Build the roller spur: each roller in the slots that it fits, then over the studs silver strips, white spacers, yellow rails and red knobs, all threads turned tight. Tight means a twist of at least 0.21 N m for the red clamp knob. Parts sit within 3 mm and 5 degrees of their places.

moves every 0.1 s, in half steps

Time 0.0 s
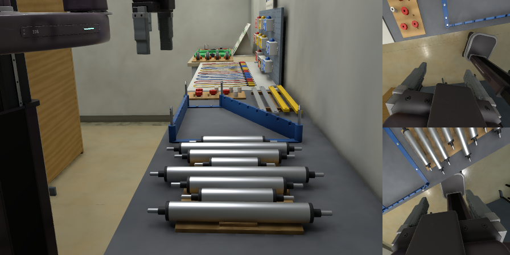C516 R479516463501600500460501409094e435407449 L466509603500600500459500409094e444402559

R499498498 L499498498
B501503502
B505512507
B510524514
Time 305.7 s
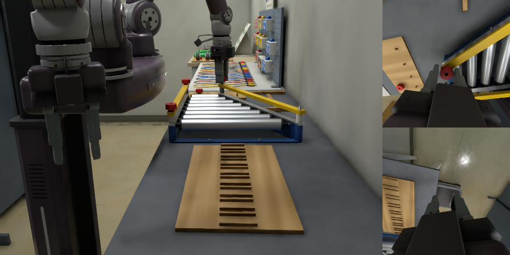C516 R457546375500600499405500468040e454431413 L526556593501600501466501406037e495442566

L500498498500390500500
L500498498500390500500
L500498500500392500500
L498498500498392500500
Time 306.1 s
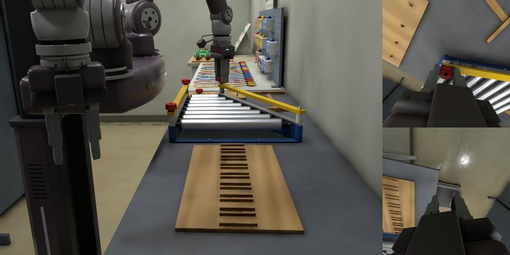C516 R457546375500600499405500468040e454431413 L526556593500600501545501411037e495442566

L500498500498390500500
L500500500500390500500
L500500500500390500500
L498498500500390500500
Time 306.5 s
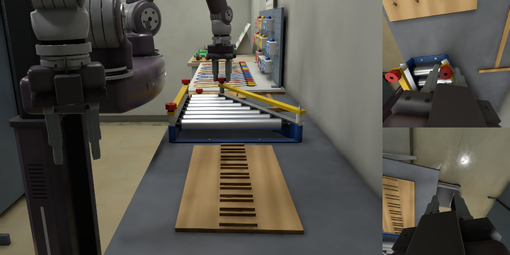C516 R457546375500600499405500468040e454431413 L526556593500600500596500473037e496442566

L498498500500390500500
L500500500500390500500
L500500500500390500500
L500498500500390500500
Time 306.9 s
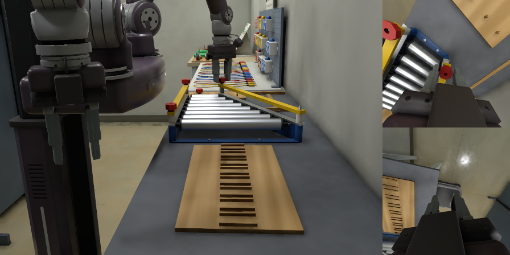C516 R457546375500600499405500468040e454431413 L526556593500600500585500552037e496442566

L500498500500390498500
L500500500500390498500
L498500500500390500500
L498498500500400500500
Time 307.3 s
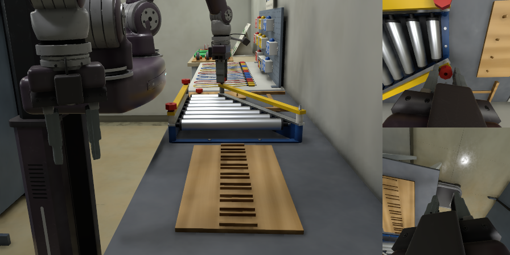C516 R457546375500600499405500468040e454431413 L526556593501600500520500598037e495442566

L500498500500416500500
L500500500500444500500
hold
L500498500500496500500
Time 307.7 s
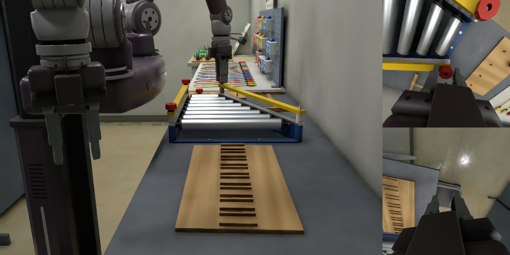C516 R457546375500600499405500468040e454431413 L526556593501600500478500597037e495442566

hold
hold
hold
L498500500500500500463
hold
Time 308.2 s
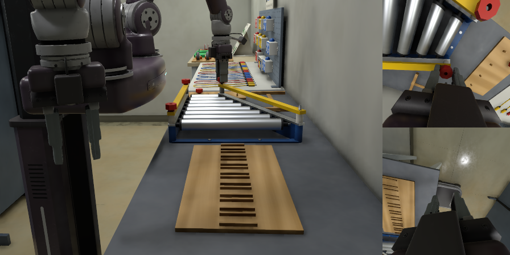C516 R457546375500600499405500468040e454431413 L526556593501600500477500597029e495442566

hold
hold
L498500500500508500500
L498500500500536500500
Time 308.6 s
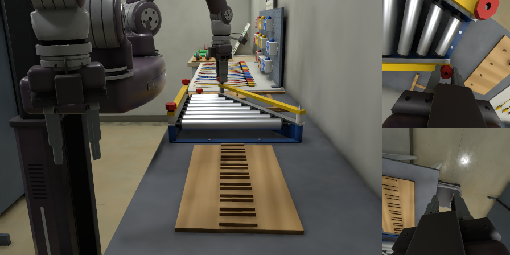C516 R457546375500600499405500468040e454431413 L526556593501600500483500599029e495442566

L498500500500568500500
L498500500500592500500
L498500501502604500500
L498500501502608500500
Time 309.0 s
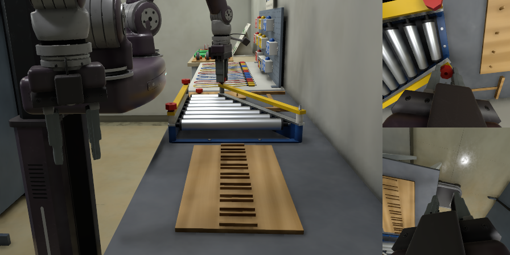C516 R457546375500600499405500468040e454431413 L526556593501600500550499587029e495442566

L498500501500610500500
L500500502500610500500
L500500502502610500500
L500500502500610500500
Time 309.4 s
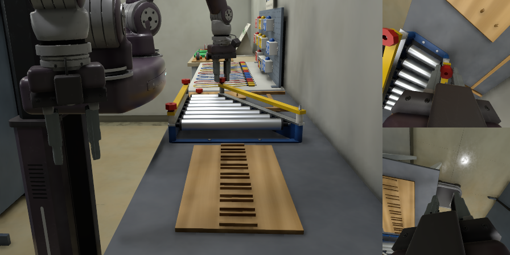C516 R457546375500600499405500468040e454431413 L526556593500600500597500523029e495442566

L500500502500610500500
L500500502500610500500
L500500502500610500500
L501500502500610498500
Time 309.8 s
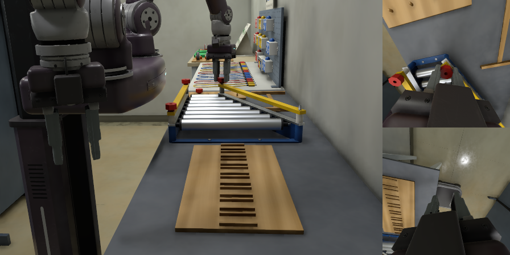C516 R457546375500600499405500468040e454431413 L526556593500600500583500444029e495442566

L501500502500610500500
L501500502500610500500
L501500502500610498500
L501500502500610500500
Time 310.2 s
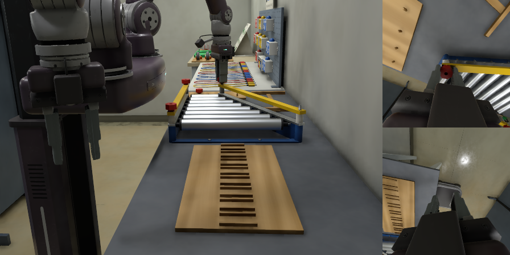C516 R457546375500600499405500468040e454431413 L526556593500600500515500401029e495442566

L502500500500610500500
L502500500500610498500
L502500500500610500500
L502500500500610500500
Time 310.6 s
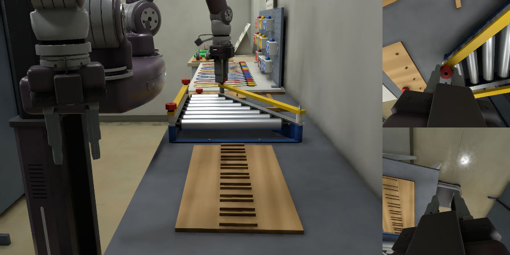C516 R457546375500600499405500468040e454431413 L526556593500600501438501421029e496442566

L502500500500610500500
L502500500500610500500
L500500500500610500500
L500500498500610500500
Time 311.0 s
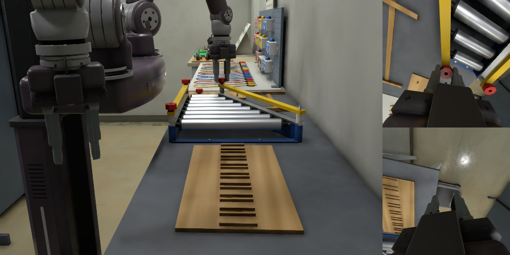C516 R457546375500600499405500468040e454431413 L526556593500600501400500492029e496442566

L500500498500606500500
L500500498500592500500
L500500500500572500500
L500500500500540500500
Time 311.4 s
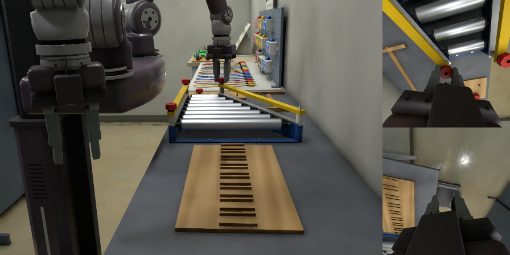C516 R457546375500600499405500468040e454431413 L526556593500600501414500551029e496442566

L500500500500514500500
hold
hold
L500500500500500500510
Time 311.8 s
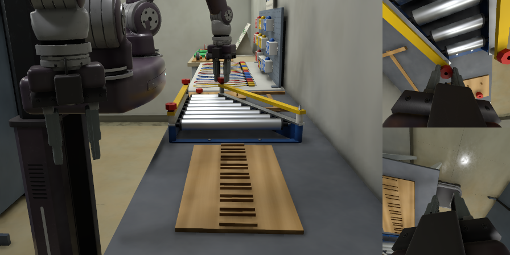C516 R457546375500600499405500468040e454431413 L526556593500600501415500553029e496442566

L500500500500500500508
hold
hold
L498498500500492500500
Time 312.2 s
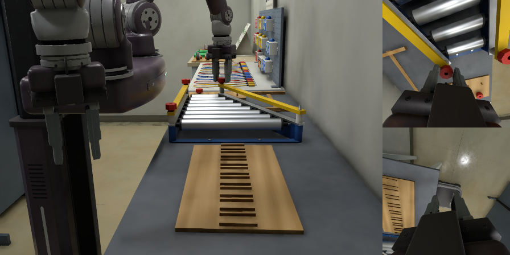C516 R457546375500600499405500468040e454431413 L526556593500600501415500553037e496442566

L498498500500464500500
L500498500500432500500
L500500500500408500500
L500500500500396500500
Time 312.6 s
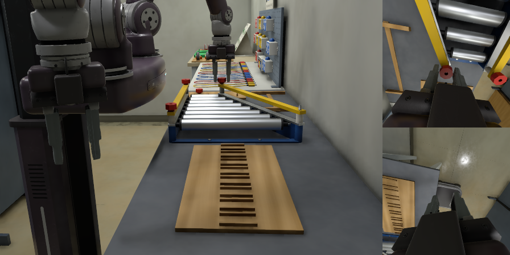C516 R457546375500600499405500468040e454431413 L526556593500600501401500511037e496442566

L498500500500392500500
L498498500500390500500
L500498500500390500500
L500498500500390500500
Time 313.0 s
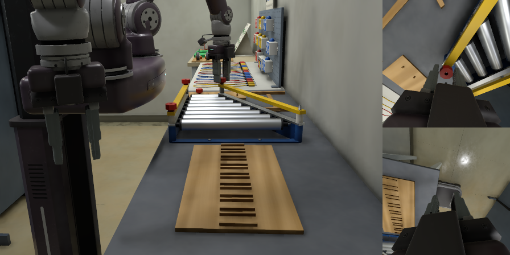C516 R457546375500600499405500468040e454431413 L526556593500600501424501435037e495442566

L500500498500390500500
L500500498500390500500
L500498500500390500500
L498498500500390500500
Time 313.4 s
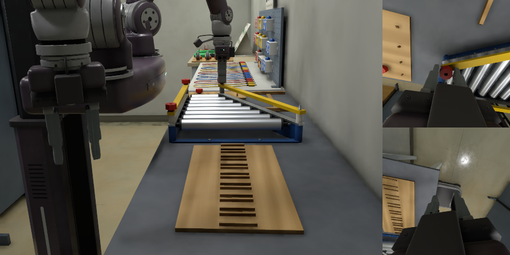C516 R457546375500600499405500468040e454431413 L526556593500600501496501400037e496442566

L498500500500390500500
L500500500500390500500
L500498500500390498500
L500498500500390498500
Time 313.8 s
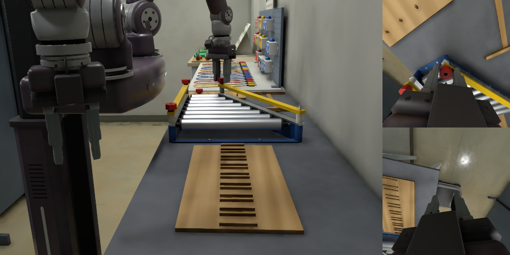C516 R457546375500600499405500468040e454431413 L526556593501600501577500437037e496442566

L498498500500390500500
L500500500498390500500
L500500500500390500500
L500500500500390500500
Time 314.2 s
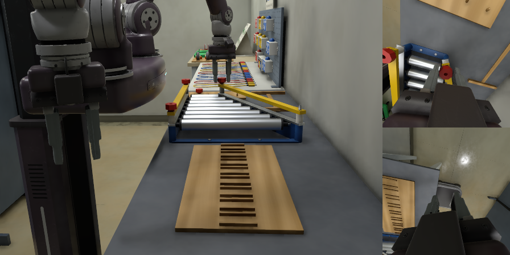C516 R457546375500600499405500468040e454431413 L526556593500600501599500514037e496442566

L500498500500392500500
L498498500500392498500
L498498500500390498500
L500500500500390500500
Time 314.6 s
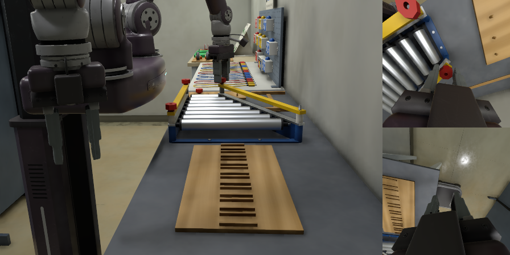C516 R457546375500600499405500468040e454431413 L526556593501600501558499582037e495442566

L500498500500390500500
L500498500500394500500
L500500500500408500500
L500500500500428500500
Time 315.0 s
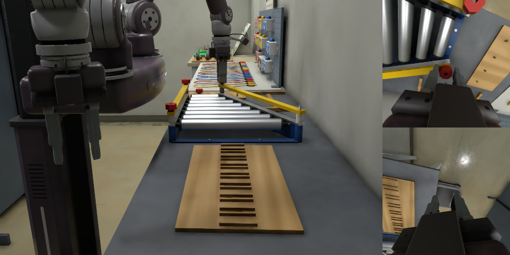C516 R457546375500600499405500468040e454431413 L526556593500600500488500599037e496442566

L500498500500460500500
hold
hold
L498500500500500500463
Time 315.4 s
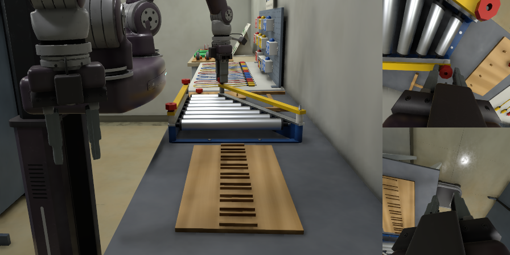C516 R457546375500600499405500468040e454431413 L526556593500600500477500597035e496442566

hold
hold
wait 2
L498500500500522500500
L498500500500554500500
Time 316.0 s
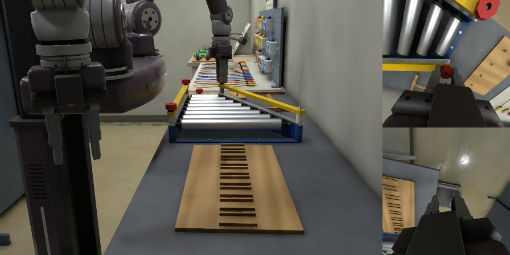C516 R457546375500600499405500468040e454431413 L526556593500600500479500598029e495442566

L498500500500580500500
L498500500500598500500
L498500501500608500500
L498500501500610500500
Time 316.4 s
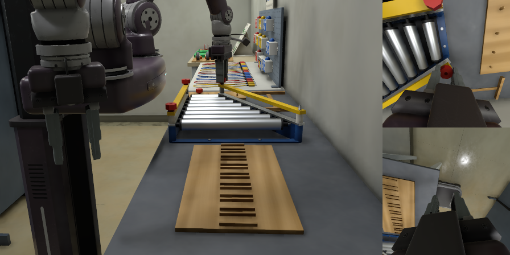C516 R457546375500600499405500468040e454431413 L526556593500600500550499587029e495442566

L500500502500610500500
L500500502500610500500
L500500502500610500500
L500500502500610500500
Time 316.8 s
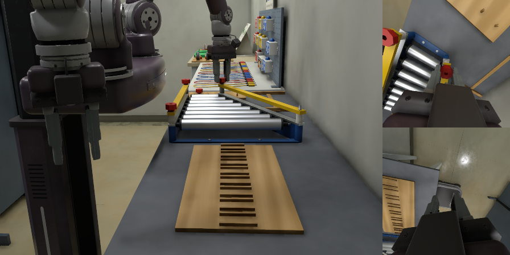C516 R457546375500600499405500468040e454431413 L526556593500600500597499522029e496442566

L500500502500610500500
L500500502500610500500
L500500502500610500500
L501500502500610500500
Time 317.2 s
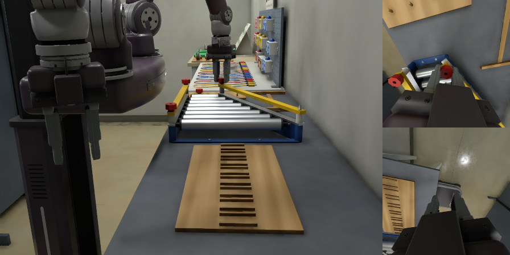C516 R457546375500600499405500468040e454431413 L526556593501600500583500444029e495442566

L501500502500610500500
L501500502500610500500
L501500502500610500500
L502500500500610500500
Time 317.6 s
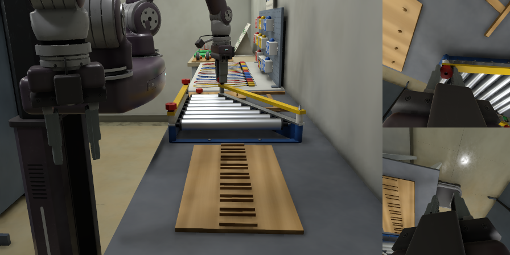C516 R457546375500600499405500468040e454431413 L526556593500600500515500401029e495442566

L502500500500610500500
L502500500500610500500
L502500500500610500500
L502500500500610500500
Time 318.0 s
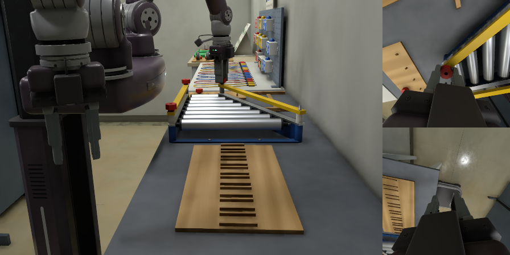C516 R457546375500600499405500468040e454431413 L526556593500600500438500422029e496442566

L502500500500610500500
L500500500500610500500
L500500500500610500500
L500500500500610500500
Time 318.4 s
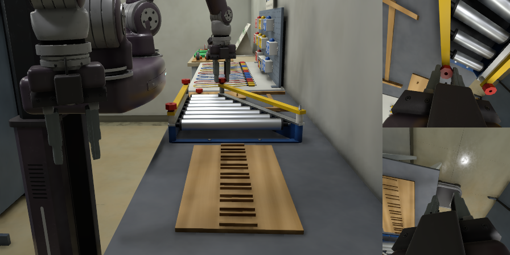C516 R457546375500600499405500468040e454431413 L526556593500600500402500482029e496442566

L500500498500600500500
L500500500500584500500
L500500500500556500500
L500500500500524500500
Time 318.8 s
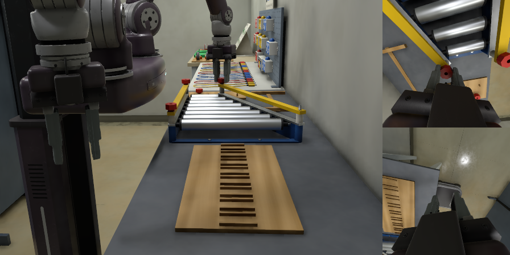C516 R457546375500600499405500468040e454431413 L526556593500600500412500548029e496442566

hold
hold
L500500500500500500510
L500500500500500500508
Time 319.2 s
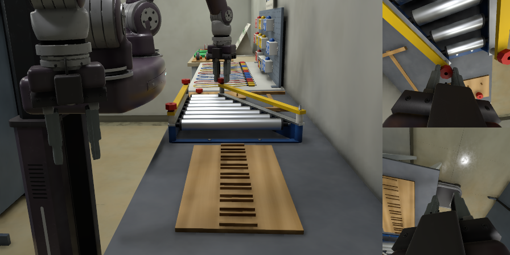C516 R457546375500600499405500468040e454431413 L526556593500600500415500553039e496442566

hold
hold
L498498500500492500500
L498498500500464500500
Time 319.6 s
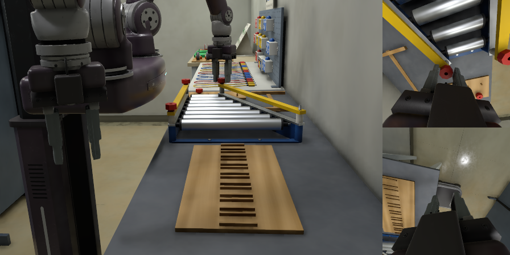C516 R457546375500600499405500468040e454431413 L526556593500600500414500551037e496442566

L500498500500432500500
L500500500500408500500
L500500500500396500500
L498500500500392500500
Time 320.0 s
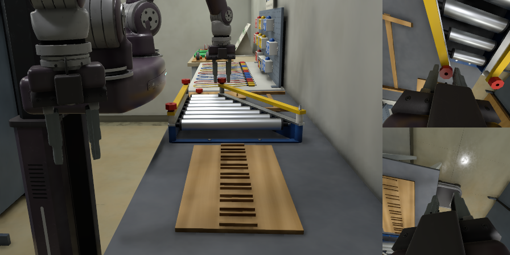C516 R457546375500600499405500468040e454431413 L526556593500600500400500491037e496443566

L500498500500390500500
L500498500500390500500
L500498500500390500500
L499500498500390500500
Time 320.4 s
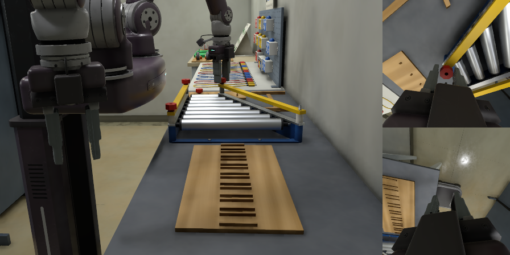C516 R457546375500600499405500468040e454431413 L526556593501600500439501421037e496442566

L499500498500390500500
L500498500500390500500
L500498500500390500500
L500500500500390500500
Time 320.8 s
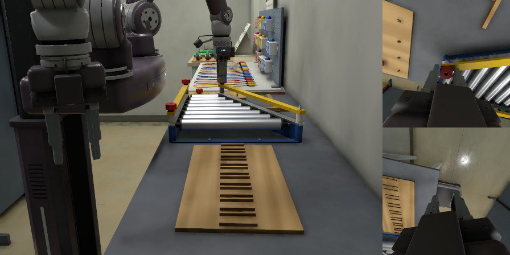C516 R457546375500600499405500468040e454431413 L526556593501600501516501401037e496442566

L500500500500390500500
L500498500500390500500
L500498500500390500500
L500498500500390500500
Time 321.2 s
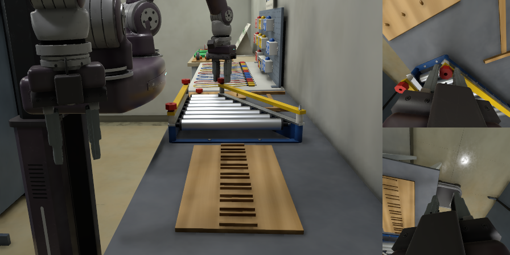C516 R457546375500600499405500468040e454431413 L526556593500600501584500445037e496442566

L498500500500390498500
L498500500500390498500
L500498500500390500500
L500498500500390500500
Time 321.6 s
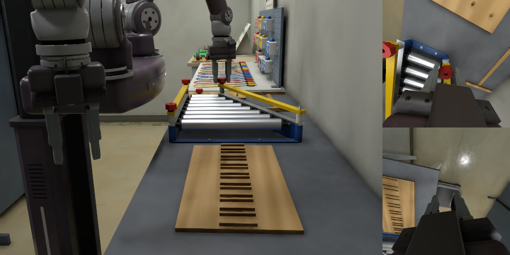C516 R457546375500600499405500468040e454431413 L526556593500600501597500524037e496442566

L500500500500392500500
L500500500500392498500
L500498500500390498500
L498498500500390500500
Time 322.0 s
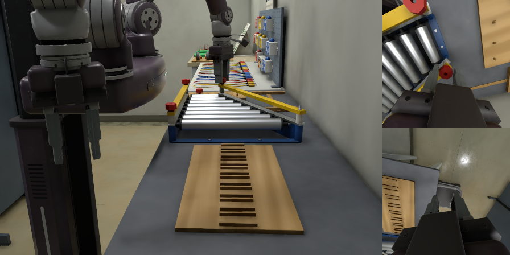C516 R457546375500600499405500468040e454431413 L526556593501600501549499587037e496442566

L498498500500394500500
L500500500500408500500
L500500500500428500500
L500498500500460500500
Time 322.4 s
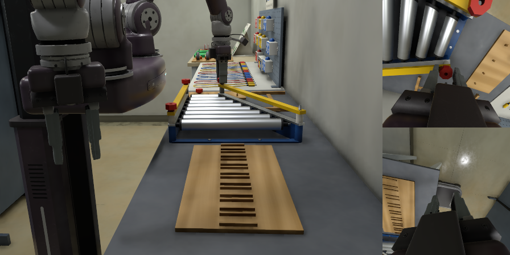C516 R457546375500600499405500468040e454431413 L526556593500600500483500599037e496443566

hold
hold
L500500500500500500463
hold
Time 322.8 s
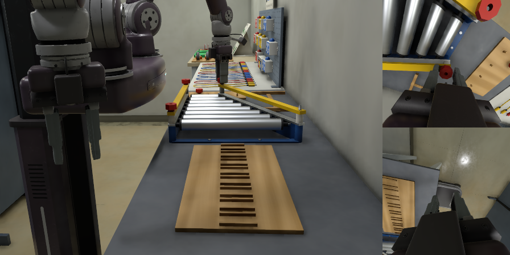C516 R457546375500600499405500468040e454431413 L526556593500600500477500597029e496443566

hold
hold
hold
L500500500500522500500
L500500500500554500500
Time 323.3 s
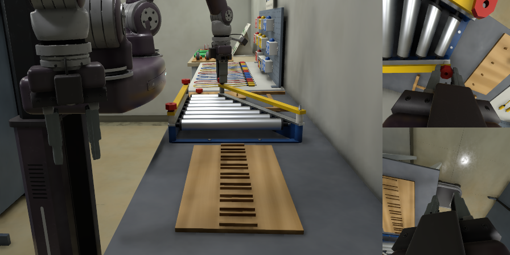C516 R457546375500600499405500468040e454431413 L526556593500600500489500599029e496443566

L500500500500580500500
L500500500500598500500
L500500502500608500500
L500500502500610500500
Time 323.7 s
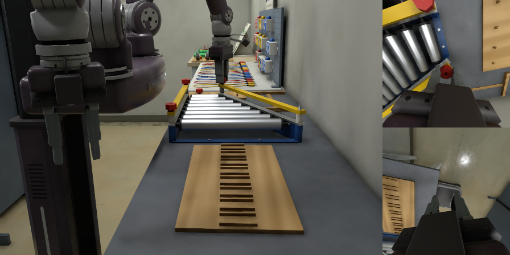C516 R457546375500600499405500468040e454431413 L526556593500600500558499581029e496443566

L500500502500610500500
L500500502500610500500
L500500502500610500500
L500500502500610500500
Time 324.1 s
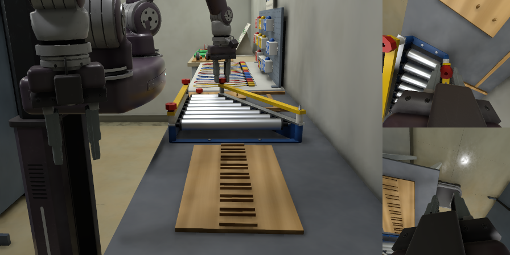C516 R457546375500600499405500468040e454431413 L526556593500600501599500512029e496442566

L500500502500610500500
L500500502500610500500
L500500502500610500500
L500500502500610500500
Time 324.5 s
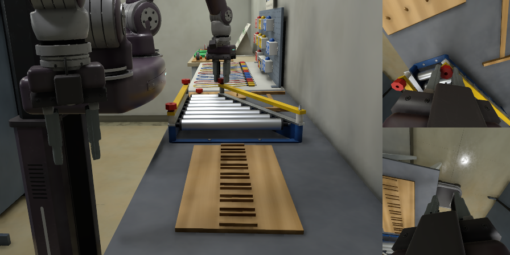C516 R457546375500600499405500468040e454431413 L526556593501600501577500436029e496442566

L501500502500610500500
L501500502500610500500
L501500502500610500500
L502500500500610500500
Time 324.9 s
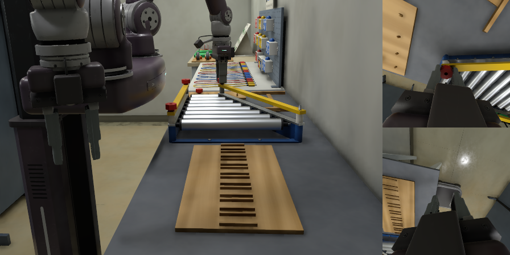C516 R457546375500600499405500468040e454431413 L526556593501600500505500400029e496443566

L502500500500610500500
L502500500500610500500
L502500500500610500500
L502500500500610500500
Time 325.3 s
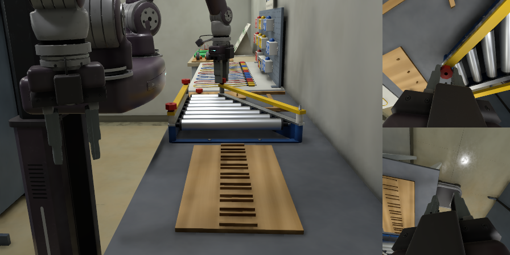C516 R457546375500600499405500468040e454431413 L526556593500600500430500428029e496443566

L500500500500610500500
L500500500500610500500
L500500500500610500500
L500500500500610500500
